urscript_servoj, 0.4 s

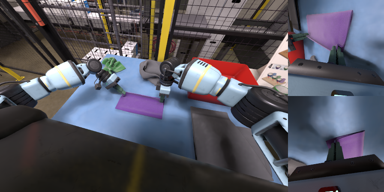R joints 103 7 -88 70 -91 91 -30, 510 -6 27, -21 0 -98, -98 -4 21, 3. L joints 80 55 -64 90 111 -70 -163, 501 232 30, -8 -67 -73, 6 73 -68, 3. Torso joints 406. Base. Head 14 54. Camera 184 18 501, 56 14 -81, 25 -97 0
servoj([1.8059, 0.1289, -1.5441, 1.2218, -1.5965, 1.5856, -0.5213]) # right
rq_move(248) # right
servoj([1.4027, 0.9552, -1.1254, 1.5714, 1.9385, -1.2160, -2.8499]) # left
rq_move(248) # left
set_torso([0.406])
set_base([0.000, 0.000, 0.0000])
set_head([0.2512, 0.9510])

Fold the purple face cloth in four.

servoj([1.8060, 0.1298, -1.5445, 1.2236, -1.5968, 1.5852, -0.5212]) # right
rq_move(255) # right
servoj([1.4171, 0.9555, -1.1344, 1.5808, 1.9155, -1.2213, -2.8142]) # left
rq_move(214) # left
